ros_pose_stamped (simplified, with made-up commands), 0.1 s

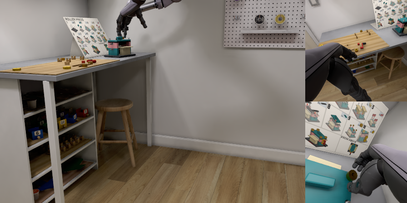R 362 -499 939, -1 -1 -100, 73 -68 -1, 38, tips 15 20 124, 23 73 126, 5 73 125, -11 40 66, -27 38 60. L 159 199 1003, -12 -41 -91, -98 21 3, 96, tips 15 12 123, 26 -105 124, 5 -106 125, -16 -106 122, -40 -102 103. Base. Camera -93 1647 998, 11 -96 -24, -99 -11 -1
right_pose: {position: {x: 0.3618, y: -0.4994, z: 0.9392}, orientation: {x: 0.917, y: 0.398, z: -0.007, w: 0.000}}
right_gripper: {position: 0.0384}
right_thumb: {thumb_x: 0.0151, thumb_y: 0.0199, thumb_z: 0.1243}
right_index: {index_x: 0.0229, index_y: 0.0734, index_z: 0.1258}
right_middle: {middle_x: 0.0050, middle_y: 0.0732, middle_z: 0.1252}
right_ring: {ring_x: -0.0113, ring_y: 0.0400, ring_z: 0.0659}
right_little: {little_x: -0.0271, little_y: 0.0378, little_z: 0.0596}
left_pose: {position: {x: 0.1593, y: 0.1993, z: 1.0030}, orientation: {x: 0.614, y: -0.759, z: 0.124, w: 0.176}}
left_gripper: {position: 0.0960}
left_thumb: {thumb_x: 0.0150, thumb_y: 0.0120, thumb_z: 0.1231}
left_index: {index_x: 0.0259, index_y: -0.1054, index_z: 0.1244}
left_middle: {middle_x: 0.0050, middle_y: -0.1062, middle_z: 0.1253}
left_ring: {ring_x: -0.0161, ring_y: -0.1063, ring_z: 0.1217}
left_little: {little_x: -0.0397, little_y: -0.1020, little_z: 0.1032}
base: {forward: 0.0000, left: 0.0000, turn_left: 0.000}

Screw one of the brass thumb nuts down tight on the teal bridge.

right_pose: {position: {x: 0.3620, y: -0.4994, z: 0.9402}, orientation: {x: 0.807, y: 0.591, z: -0.003, w: 0.001}}
right_gripper: {position: 0.0386}
right_thumb: {thumb_x: 0.0150, thumb_y: 0.0200, thumb_z: 0.1243}
right_index: {index_x: 0.0230, index_y: 0.0735, index_z: 0.1258}
right_middle: {middle_x: 0.0050, middle_y: 0.0727, middle_z: 0.1249}
right_ring: {ring_x: -0.0114, ring_y: 0.0404, ring_z: 0.0656}
right_little: {little_x: -0.0274, little_y: 0.0377, little_z: 0.0591}
left_pose: {position: {x: 0.1595, y: 0.1991, z: 1.0030}, orientation: {x: 0.615, y: -0.759, z: 0.124, w: 0.176}}
base: {forward: 0.0001, left: 0.0001, turn_left: 0.000}
